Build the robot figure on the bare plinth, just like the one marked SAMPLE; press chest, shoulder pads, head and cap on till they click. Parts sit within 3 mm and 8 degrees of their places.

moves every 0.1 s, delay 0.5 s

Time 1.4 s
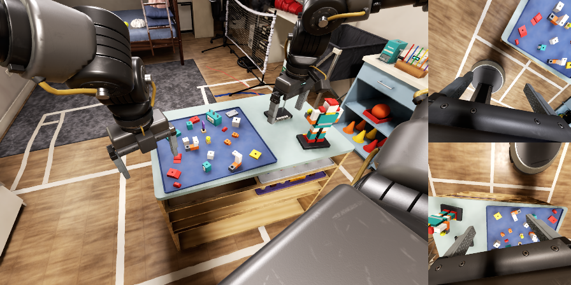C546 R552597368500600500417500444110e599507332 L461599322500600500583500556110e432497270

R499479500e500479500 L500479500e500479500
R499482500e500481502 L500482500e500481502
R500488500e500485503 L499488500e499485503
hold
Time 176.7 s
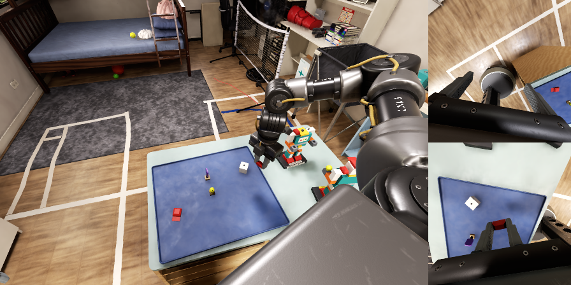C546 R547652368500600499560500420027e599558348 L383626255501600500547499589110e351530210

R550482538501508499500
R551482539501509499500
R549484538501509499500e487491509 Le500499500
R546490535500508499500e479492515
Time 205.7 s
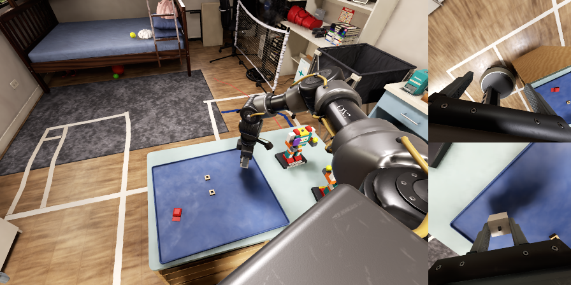C546 R533673390500600501496501400039e570568359 L383626255501600500547499589110e351530210

R537465510500466500500
R543472512499467500500
R547480512499467500500e526494488
R548481514500466500500e527496487
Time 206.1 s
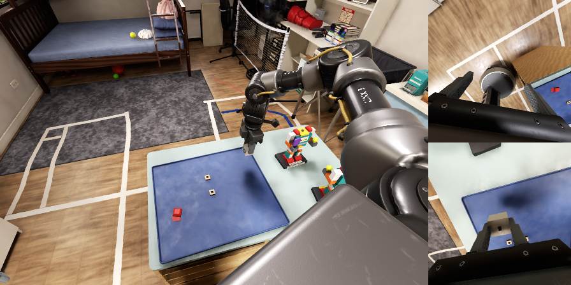C546 R538652391500600500542500409039e578553358 L383626255501600500547499588110e351529210

R549483513500466500500
R549482514501466499500
R549484513500466499500
R549484513500466499500
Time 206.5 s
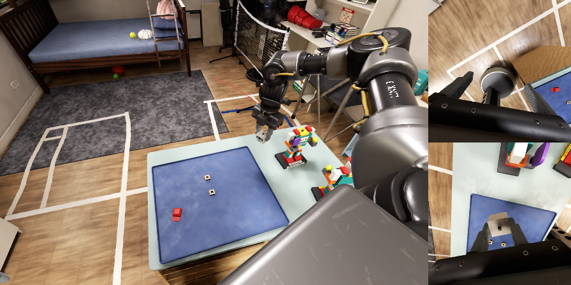C546 R552643395499600500575500434039e589548353 L383626255501600500547499589110e351530210

R548488513500467500500
R546494513500468500500
R537503510501472500500
R523513507501478499500e499512502
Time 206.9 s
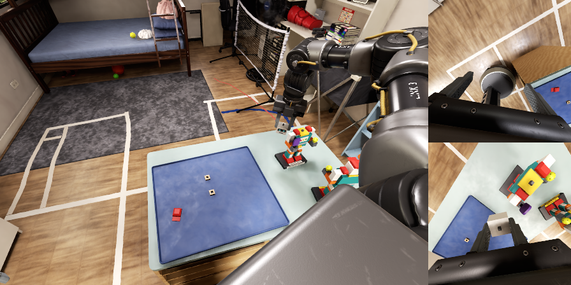C546 R572636400500600500597500476039e597546349 L383626255501600500547499589110e351530210

R512515503500486499500
R504509501500493499500
hold
hold
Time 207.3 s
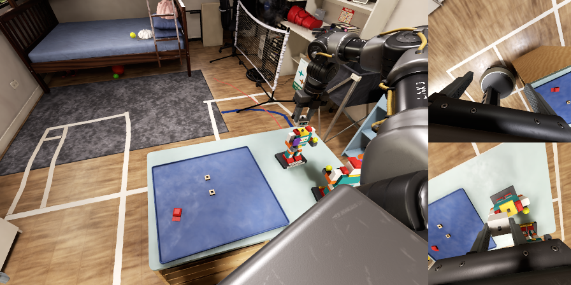C546 R590633405499600500598501519039e599546347 L383626255501600500547499589110e351530210

hold
hold
hold
R500505500
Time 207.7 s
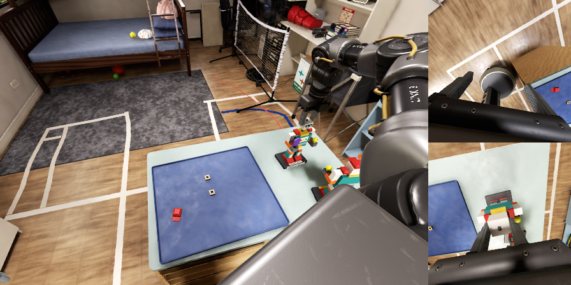C546 R594638406500600500595500532039e598549348 L383626255501600500547499589110e351530209

R501509500500500501500
R501510500
R500509500
R499508500
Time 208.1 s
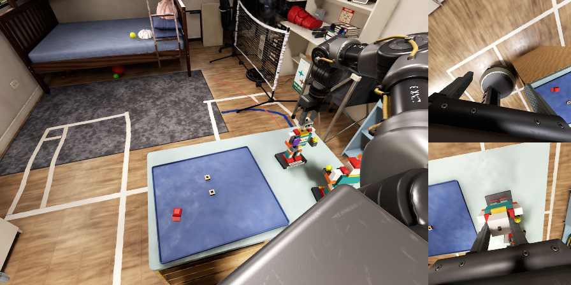C546 R593637406500600500595500532039e598549348 L383626255501600500547499589110e351530210

R500507499e502508500
hold
hold
hold
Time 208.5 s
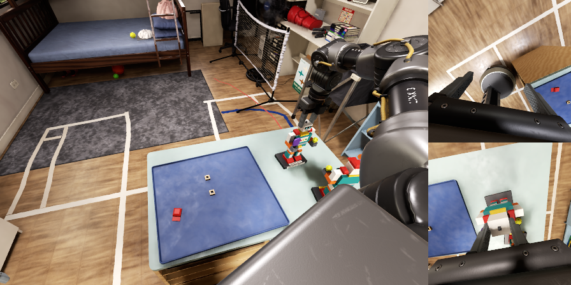C546 R594641406499600500595501532039e598551348 L383626255501600500547499588110e351530210

hold
hold
R500504500
R500509500
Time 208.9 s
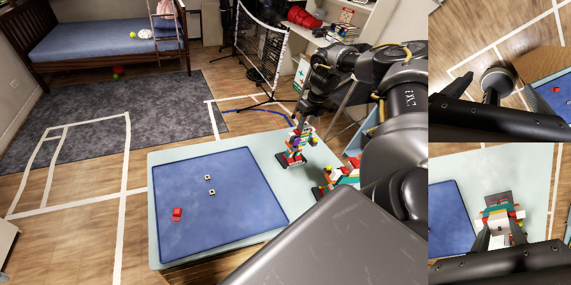C546 R594643406499600500595501532039e598553348 L383626255501600500547499589110e351530210

R500510500
R500510500
R500512500
hold
R500509500
R500505500
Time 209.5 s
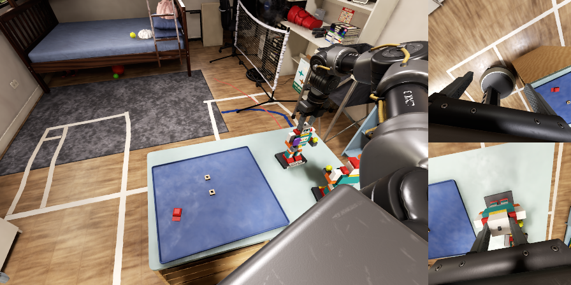C546 R594644406500600500595500532039e598553349 L383626255501600501547499589110e351530210

R500501500
R500498500
hold
R500497500
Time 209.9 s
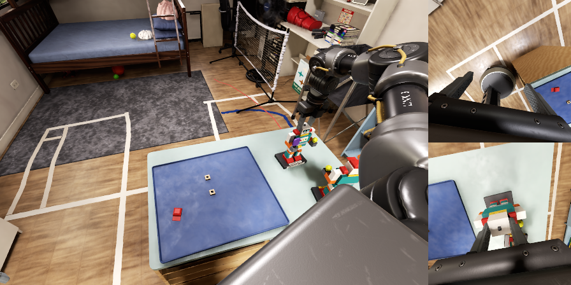C546 R594644407500600501595500532039e598554350 L383626255501600501547499588110e351530211

hold
hold
R500499499500500500500
hold
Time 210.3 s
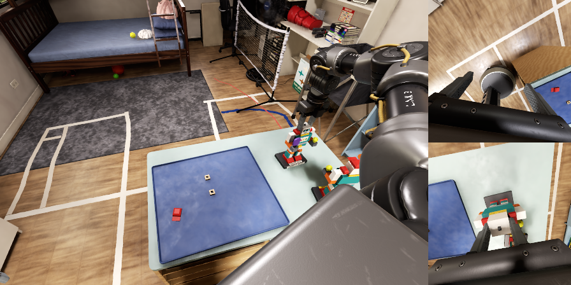C546 R594644406500600500595500532039e598553348 L383626255501600500547499589110e351530209

hold
hold
R500500500
hold
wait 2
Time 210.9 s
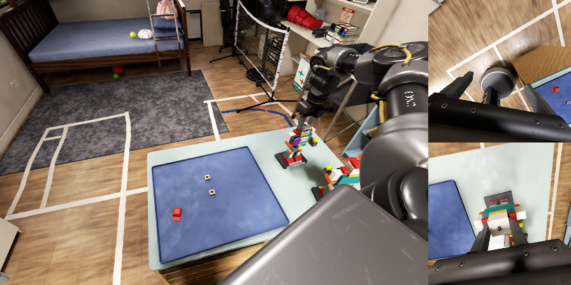C546 R594644406500600500595500532039e598553348 L383626255501600500547499589110e351530210

R500500500500500500510
R500500500500500500507
hold
hold
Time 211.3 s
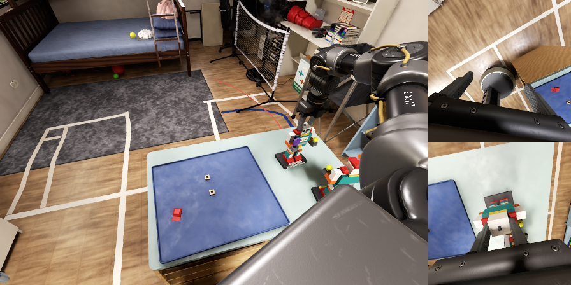C546 R594644406500600500595500532039e598553348 L383626255501600500547499589110e351530210

R500496499
R500485499
R497471499
R487460494500502500500
R474460486500503500500
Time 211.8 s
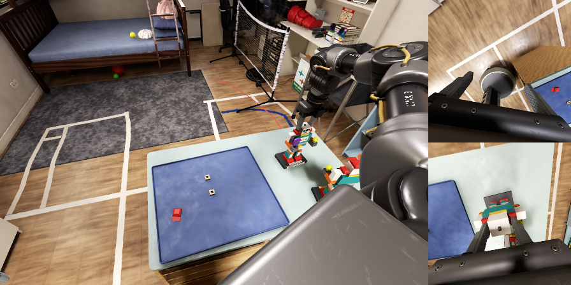C546 R594644406500600500595500532046e598553348 L383626255501600500547499589110e351530210

R458480478500504500500
R448505472499504500500
R443521470499505500500
R443526470499505500500e492505506
